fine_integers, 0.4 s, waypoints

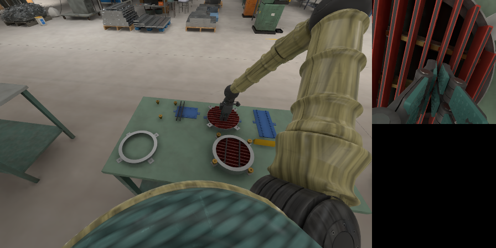R 632 -562 50, 1 0 -100, -84 54 -1, 5. Base. Camera 122 -33 776, 60 -27 -76, -41 -91 0
63152,-56217,4962,-15063,27478,-152,530,0,0,0

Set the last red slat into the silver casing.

63128,-56156,4693,-15060,27488,-107,6,-10,0,-4
